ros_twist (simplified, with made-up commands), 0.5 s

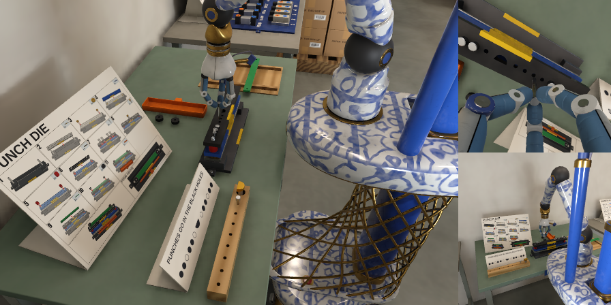R 423 55 990, 0 1 -100, 1 100 1, 6, tips 0 -11 146, 9 5 146, -10 6 146. Base. Camera 234 854 1530, 15 -73 -66, -98 -20 0

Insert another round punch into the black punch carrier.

twist: {linear: {x: 0.001, y: -0.002, z: -0.005}, angular: {x: 0.02, y: -0.01, z: 0.02}}
gripper: {position: 0.000}
thumb: {thumb_x: 0.000, thumb_y: 0.000, thumb_z: 0.000}
index: {index_x: 0.000, index_y: 0.000, index_z: 0.000}
middle: {middle_x: 0.000, middle_y: 0.000, middle_z: 0.000}
cmd_vel: {linear: {x: 0.000, y: 0.000}, angular: {z: 0.000}}
